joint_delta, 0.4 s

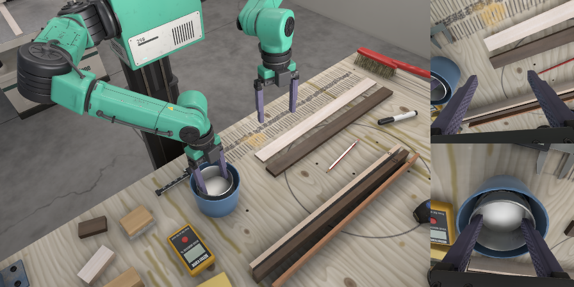R joints 104 38 -123 94 -89 57 -131, 467 -111 77, 19 2 -98, -11 99 0, 61. L joints 121 42 -121 121 98 -66 57, 458 110 181, 14 -4 -99, 28 96 0, 80. Torso joints 831. Camera 883 -351 747, -57 36 -74, 59 80 -8

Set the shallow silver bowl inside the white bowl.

R479491495487488483503490
